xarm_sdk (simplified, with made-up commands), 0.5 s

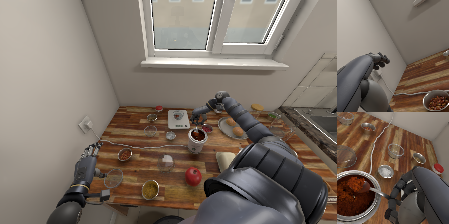R 400 -483 149, -16 21 -97, 78 63 1, 0, tips 18 35 106, 19 53 108, 7 44 63, -10 43 57, -22 42 52. L 497 44 173, 54 -37 -76, -73 24 -64, 96, tips 15 23 117, 21 -117 117, 4 -117 118, -13 -118 115, -27 -112 97. Base. Head -37 41. Camera 118 -51 681, 60 -45 -66, -60 -80 0
right.set_servo_cartesian([400.5, -483.2, 148.8, 179.5, -15.0, 129.2])
right.set_gripper_position(0)
right.move_thumb(17.8, 35.4, 106.4)
right.move_index(18.9, 53.2, 108.3)
right.move_middle(6.6, 44.3, 63.4)
right.move_ring(-10.5, 42.6, 56.7)
right.move_little(-21.6, 41.8, 51.9)
left.set_servo_cartesian([496.8, 44.3, 173.4, -140.0, -8.0, -115.1])
left.set_gripper_position(850)
left.move_thumb(15.3, 23.1, 117.1)
left.move_index(21.1, -116.8, 117.4)
left.move_middle(3.7, -117.1, 118.5)
left.move_ring(-12.8, -117.9, 114.9)
left.move_little(-27.3, -111.6, 97.0)
base.move(0.0, 0.0, 0.0)
head.move(-36.7, 41.1)

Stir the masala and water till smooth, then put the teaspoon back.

right.set_servo_cartesian([400.4, -483.1, 148.9, 179.5, -15.0, 129.2])
right.move_thumb(18.0, 39.4, 104.3)
right.move_index(20.0, 49.1, 105.4)
right.move_middle(6.5, 44.4, 63.7)
right.move_ring(-9.9, 43.1, 56.6)
right.move_little(-21.0, 41.9, 52.0)
left.set_servo_cartesian([496.7, 44.4, 173.2, -140.0, -8.0, -115.1])
left.move_thumb(14.7, 23.3, 117.1)
left.move_index(20.7, -117.5, 116.9)
left.move_middle(3.8, -117.2, 118.4)
left.move_little(-28.3, -114.0, 95.4)
